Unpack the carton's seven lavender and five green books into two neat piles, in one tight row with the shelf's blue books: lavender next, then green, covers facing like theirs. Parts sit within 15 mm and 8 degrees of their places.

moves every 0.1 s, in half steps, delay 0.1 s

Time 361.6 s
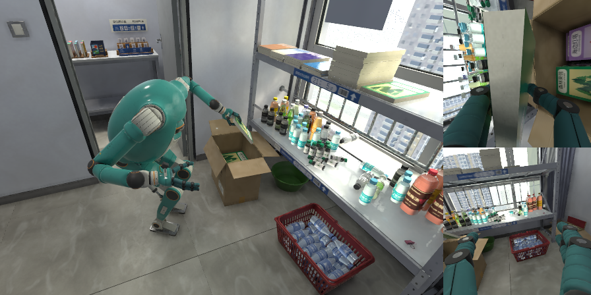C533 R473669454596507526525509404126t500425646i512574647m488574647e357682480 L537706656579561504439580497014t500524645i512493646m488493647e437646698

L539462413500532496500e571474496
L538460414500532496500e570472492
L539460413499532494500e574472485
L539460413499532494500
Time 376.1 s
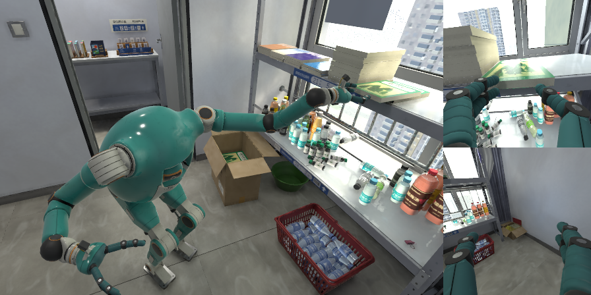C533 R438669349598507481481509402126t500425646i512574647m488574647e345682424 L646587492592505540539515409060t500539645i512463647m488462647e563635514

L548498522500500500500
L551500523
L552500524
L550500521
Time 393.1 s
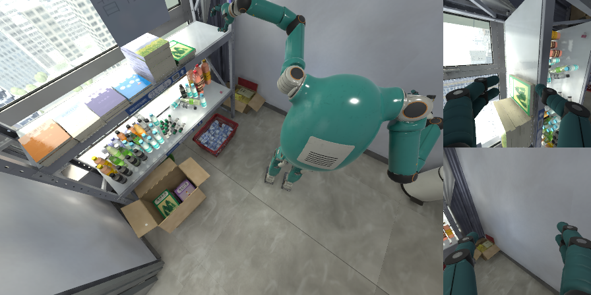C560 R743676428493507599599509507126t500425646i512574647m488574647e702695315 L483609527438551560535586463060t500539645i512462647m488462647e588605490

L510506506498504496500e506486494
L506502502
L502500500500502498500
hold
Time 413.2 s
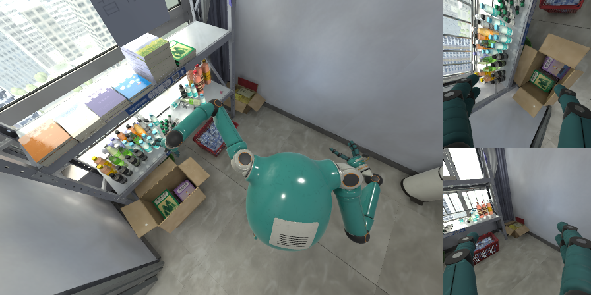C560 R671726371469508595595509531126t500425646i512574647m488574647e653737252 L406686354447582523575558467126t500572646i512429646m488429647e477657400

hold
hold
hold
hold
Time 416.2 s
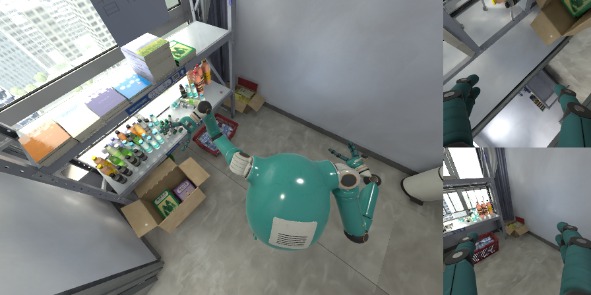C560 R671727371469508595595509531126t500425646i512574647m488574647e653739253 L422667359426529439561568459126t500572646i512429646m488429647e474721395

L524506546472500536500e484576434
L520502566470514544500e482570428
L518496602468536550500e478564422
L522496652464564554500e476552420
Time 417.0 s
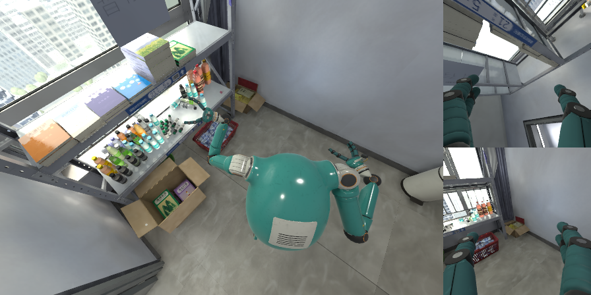C560 R671727371469508595595509531126t500425646i512574647m488574647e653739253 L438671416410457509466555423126t500572646i512429646m488429647e465747365

L638610662468604498500e474502462
L656622634468602488500e472494470
L670626606468598480500e470482484
L676620578470592474500e466470498
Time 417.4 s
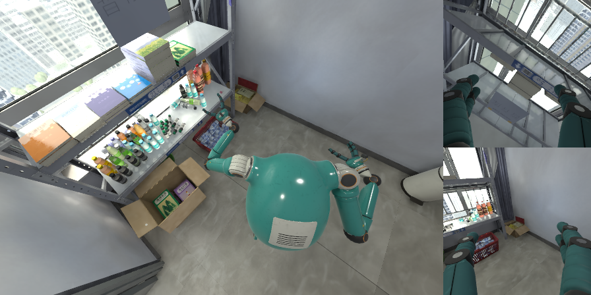C560 R671727371469508595595509531126t500425646i512574647m488574647e653739253 L470697450443471577421544458126t500572646i512429646m488429647e460748357

L674610550470586470500e462456510
L664594528468580468500e458442524
L646578512466572466500e456426536
L618562502466560466500e458416540
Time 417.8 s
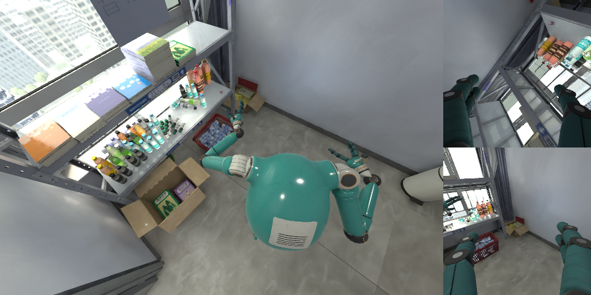C560 R671727371469508595595509531126t500425646i512574647m488574647e653739253 L509721461496499600420559497126t500572646i512429646m488429647e453740359

L586550494466546470500e460410538
L558542490464536474500e464408532
L536534488464528474500e470410524
L518530486464518476500e474414518
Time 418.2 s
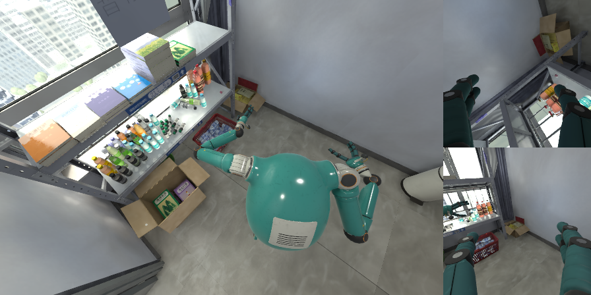C560 R671727371469508595595509531126t500425646i512574647m488574647e653739253 L527733458530521593436577503126t500572646i512429646m488429647e446723366

L504530486464512478500e478420512
L494526486466506480500e482424508
L486522486468500480500e484430502
L480518486468498482500e488438498
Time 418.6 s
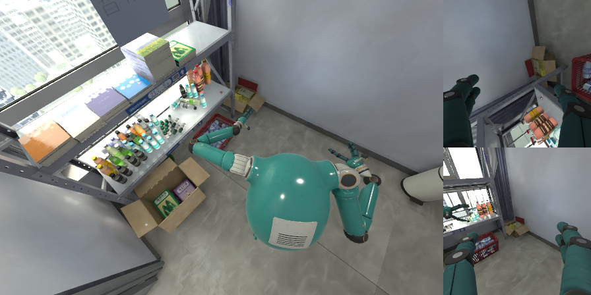C560 R671727371469508595595509531126t500425646i512574647m488574647e653739253 L528741454542540582452586483126t500572646i512429646m488429647e440703369

L478514488472496484500e490444496
L476512490476492484500e492454494
L476508492478492486500e494462492
L478506492482492488500e494466492
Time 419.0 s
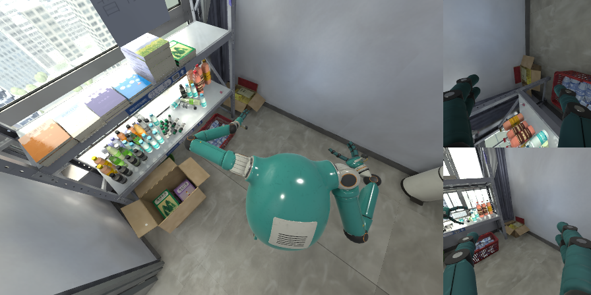C560 R671727371469508595595509531126t500425646i512574647m488574647e653739253 L524744452543549576462586466126t500572646i512429646m488429647e439695368

L482504494486492490500e496472494
L486504494488494492500e496476494
L488500498492496494500
L494500498494498496500
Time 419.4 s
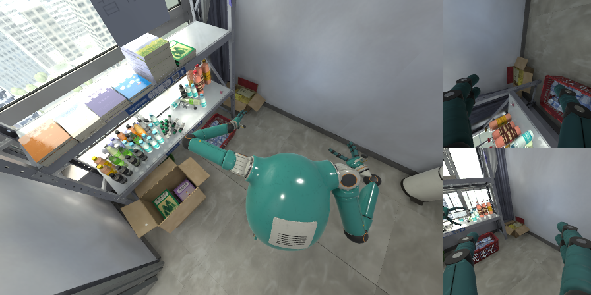C560 R671727371469508595595509531126t500425646i512574647m488574647e653739253 L520745450543554572471584455126t500572646i512429646m488429647e438688367

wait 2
L500502500
B500501501
B498504504
B495509508
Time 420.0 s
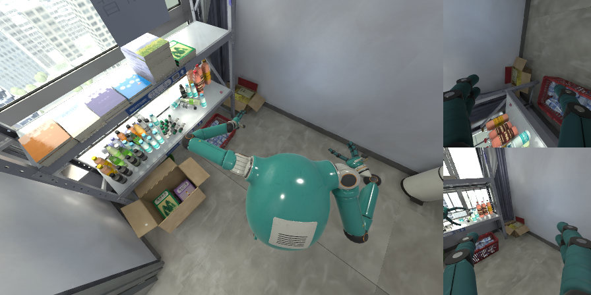C560 R671727371468508595595509531126t500425646i512574647m488574647e653739253 L519745450544554572472584454126t500572646i512429646m488429647e437687366

B493514513
B491518517
L498500500 B489521520
B487524523
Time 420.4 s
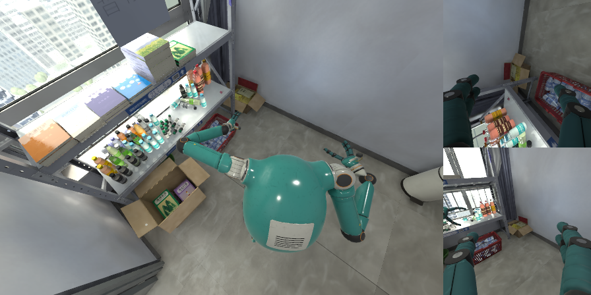C560 R663727372465508593593509534126t500425646i512574647m488574647e649739254 L508745446541554573474584453126t500572646i512429646m488429647e429687359

B485527527
B484530530
B482533531
B481535533
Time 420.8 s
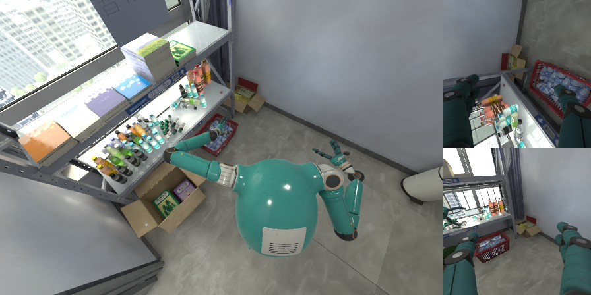C560 R644727375457508590590509542126t500425646i512574647m488574647e640739255 L484745436535554576478584451126t500572646i512429646m488429647e412687342

B481535534
B480536535
B480536535
B480536535
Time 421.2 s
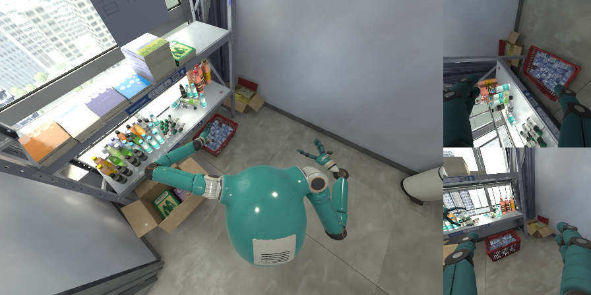C560 R619727375448508585586509551126t500425646i512574647m488574647e628739255 L454745419527554580483584449126t500572646i512429646m488429647e392687318

B481536535
B482534533
B483532531
B484530529
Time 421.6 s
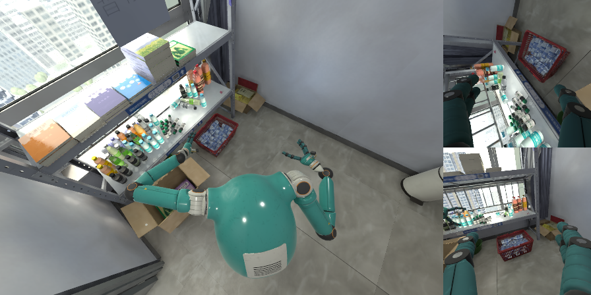C560 R594727373440508579580509560126t500425646i512574647m488574647e615739255 L425745399518554582489584447126t500572646i512429646m488429647e375687292

B485527527
B487524524
B489521520
B491517516
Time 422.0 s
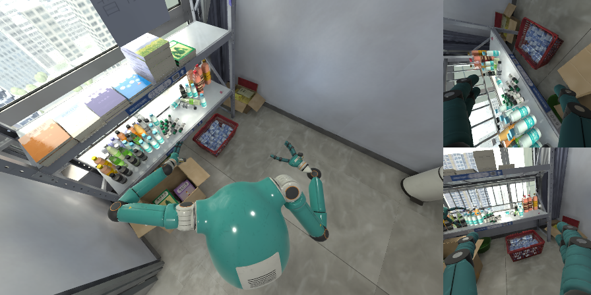C560 R575727369433508574574509566126t500425646i512574647m488574647e606739254 L404745381511554583493584446126t500572646i512429646m488429647e363687271

B493513512
B495509508
B498504504
hold
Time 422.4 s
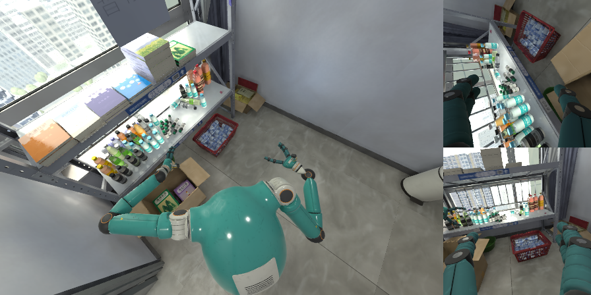C560 R566727367430508571572509569126t500425646i512574647m488574647e601739252 L395745372508554584495584446126t500572646i512429646m488429647e358687260

hold
hold
hold
L484524468492488500500
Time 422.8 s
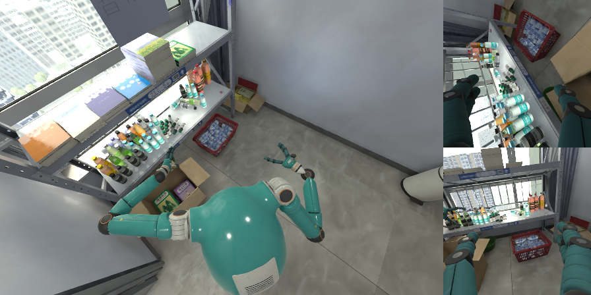C560 R566727367430508571572509569126t500425646i512574647m488574647e601739253 L395745372508554584495584446126t500572646i512429646m488429647e358687260

L466548436484478500500
L460554426482474500500
L462556426482474500500
L462558426480474498500
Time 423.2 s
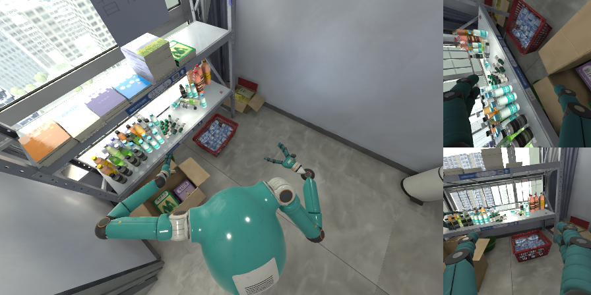C560 R566727367430508571572509569126t500425646i512574647m488574647e601739253 L388753361497562578503579438126t500572646i512429646m488429647e358684255

L460556426480472498500
L460556426480472496500
L460556428482474496500
L460556428482474494500
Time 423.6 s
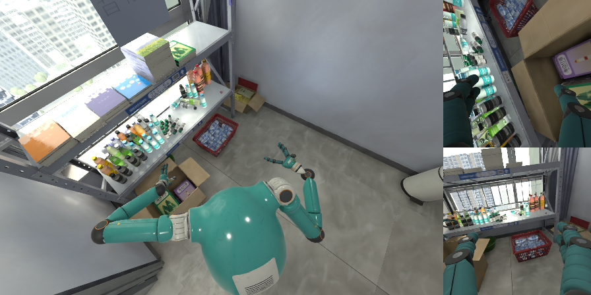C560 R566727367430508571572509569126t500425646i512574647m488574647e601739253 L380766344484573566518568429126t500572646i512429646m488429647e359681251

L460556426482474494500
L460556426482474494500
L460556428482474492500
L460556428482474490500
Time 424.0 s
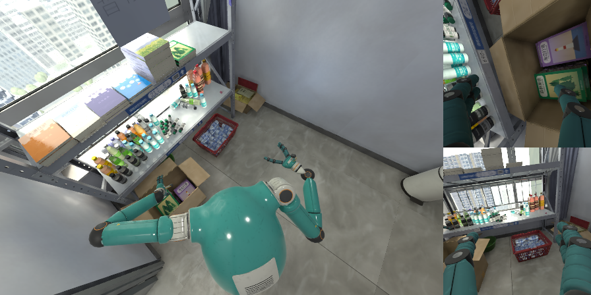C560 R566727367430508571572509569126t500425646i512574647m488574647e601739253 L371779327476582552536557426126t500572646i512429646m488429647e359679249

L460556428482472490500
L460556426484472490500
L460556428486474488500
L464552434486478488500
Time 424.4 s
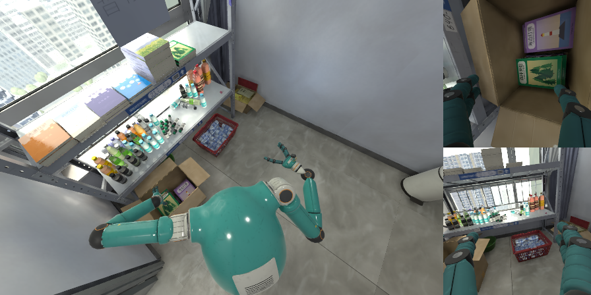C560 R566727367430508571572509569126t500425646i512574647m488574647e601739253 L360793309474591533557542430126t500572646i512429646m488429647e359681247

L470542446488480490500
L478528462492486494500
L486518476496492496500
L494508488498496498500
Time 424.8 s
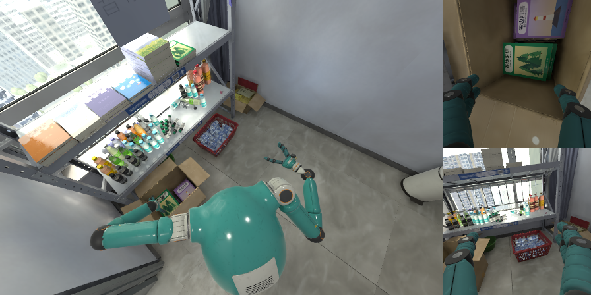C560 R566727367430508571572509569126t500425646i512574647m488574647e601739253 L355801299476594524568534435126t500572646i512429646m488429647e359682246

hold
L500500500
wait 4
L502500502
hold
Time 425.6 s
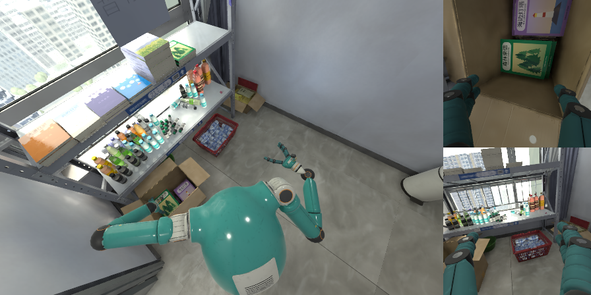C560 R566727367430508571572509569126t500425646i512574647m488574647e601739253 L354802297476595522569532436126t500572646i512429646m488429647e359682246

hold
hold
L510518510498502500500
L520542516498504498500
L514568512e498570508
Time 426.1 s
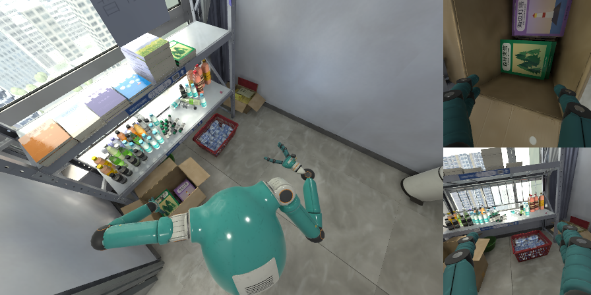C560 R566727367430508571572509569126t500425646i512574647m488574647e601739253 L356805299477595522569532435126t500572646i512429646m488429647e359688246

L502586506498502498500e502582512
L500594504496500498500e506586516
L500598500496500498500e512588514
L498598502498500496500
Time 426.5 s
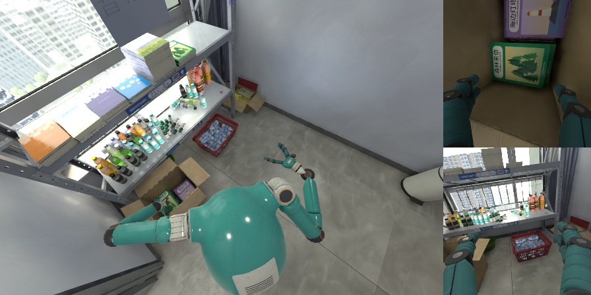C560 R566727367430508571572509569126t500425646i512574647m488574647e601739253 L357824300479596520569529434126t500572646i512429646m488429647e360707250

L498596500498500496500
L500586502498500498500
L500572502
L498550502498500500500
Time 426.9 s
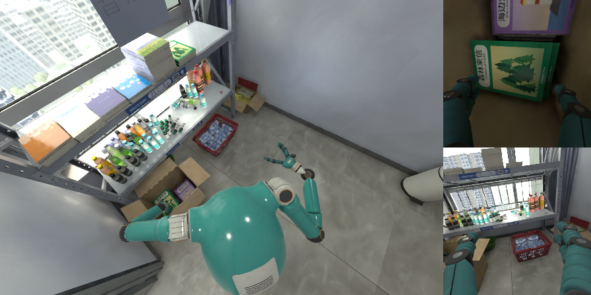C560 R566727367430508571572509569126t500425646i512574647m488574647e601739253 L357843300481596519570526433126t500572646i512429646m488429647e364721252

L498530500
L500514500
hold
hold
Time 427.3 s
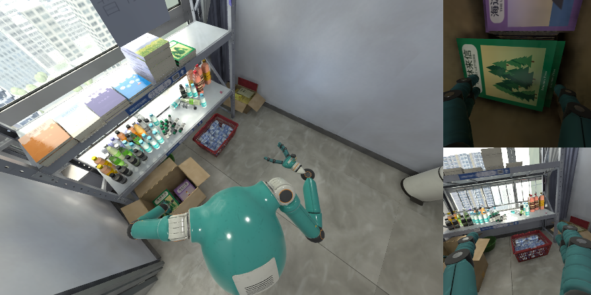C560 R566727367430508571572509569126t500425646i512574647m488574647e601739253 L357851300481597518570526433126t500572646i512429646m488429647e367727255

L500500500
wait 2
L506514490498500496500
L514526482494500494500
L516530480494500494500e508514516
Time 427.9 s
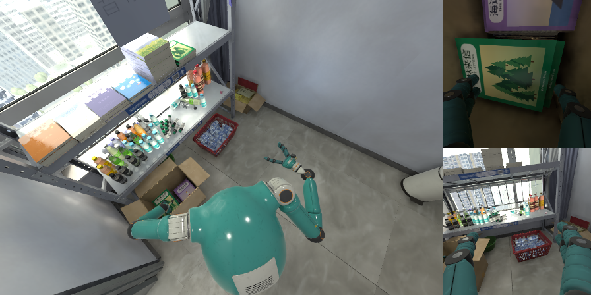C560 R566727367430508571572509569126t500425646i512574647m488574647e601739253 L357852299482597517570524433126t500572646i512429646m488429647e367728255

L514532480494500494500
L508538488500500500500
L502542498504500504500
L500540498
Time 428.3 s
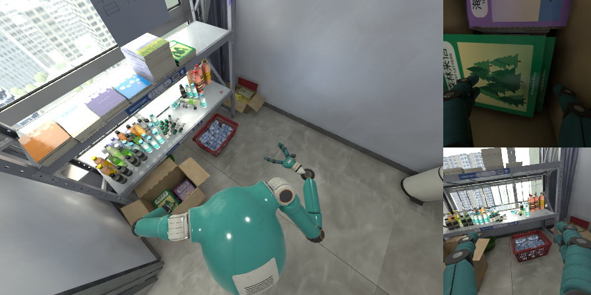C560 R566727367430508571572509569126t500425646i512574647m488574647e601739253 L360859296485598514570521432125t500571646i512429646m488429647e370733257

L498534502498500500500t500502499
L492518508500500500500
L488502514504500504500t500502499
L484494516506500506500
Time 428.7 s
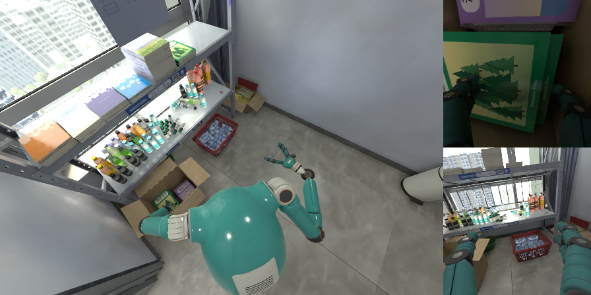C560 R566727367430508571572509569126t500425646i512574647m488574647e601739253 L360866296485598515570521432126t500572646i512429646m488429647e374739260

L482492518508500508500t500499500
L476490522508500508500t500496502
L476490524508500508500t500493503
L476490526510500510500t500491504
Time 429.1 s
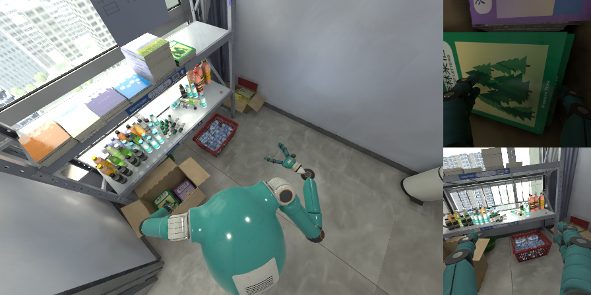C560 R566727367430508571572509569126t500425646i512574647m488574647e601739253 L355865300479596520569529434126t500578643i512429646m488429647e375740258

L478492522508500508500t500490504
L480492518506500506500t500487504
Lt500483506
Lt500479507
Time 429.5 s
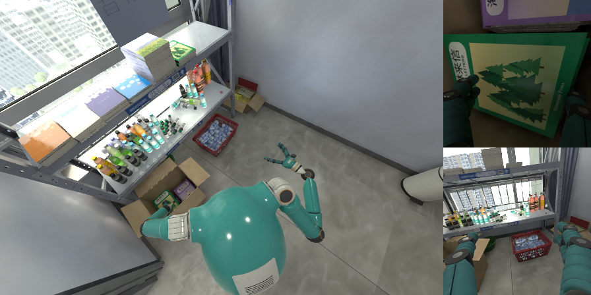C560 R566727367430508571572509569126t500425646i512574647m488574647e601739253 L353864302476594523568533435126t500584641i512429646m488429647e376741257

Lt500477508
L488492514t500475509
L488488514t500473509
L488482514t500472509
L488474514506500504500t500471508
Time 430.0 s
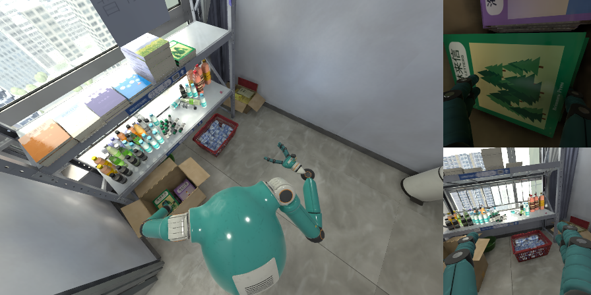C560 R566727367430508571572509569126t500425646i512574647m488574647e601739253 L354864301476594523568533434126t500581642i512429646m488429647e376741256

L488468516508500506500t500471508
L486460516508498508500t500470508
L484450518508498508500t500469507
L484442520510500510500t500468507
